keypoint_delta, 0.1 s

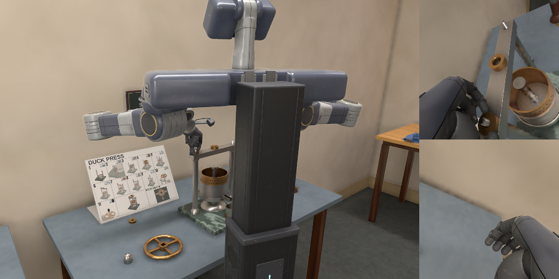R 301 386 1514, -1 100 0, -35 0 94, 54, tips 15 12 124, 21 81 125, 4 81 125, -13 82 122, -27 84 110. L -50 437 1268, -1 100 3, -28 2 -96, 18, tips 17 -22 107, 18 -64 108, 6 -45 65, -10 -43 58, -22 -41 52. Base. Camera 740, 1 28 96, 100 -2 0

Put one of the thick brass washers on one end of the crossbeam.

R500500500502500496499500504t500500500i500500500m500500500r500501500l500500500 L500501500504500514495500485t500498499i501506497m500500500r500500500l500500500 B500500500
